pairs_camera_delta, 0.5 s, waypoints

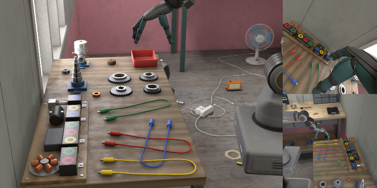R 35 -154 1187, 0 90 43, -100 -4 9, 81, tips 13 -10 103, 18 89 104, 3 90 105. Camera 645, 0 -90 -43

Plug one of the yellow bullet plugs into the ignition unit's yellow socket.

position x=+0 y=+0 z=+0 grip=-17 index index_x=-4 index_y=+0 index_z=+0 middle middle_x=+1 middle_y=-52 middle_z=-32
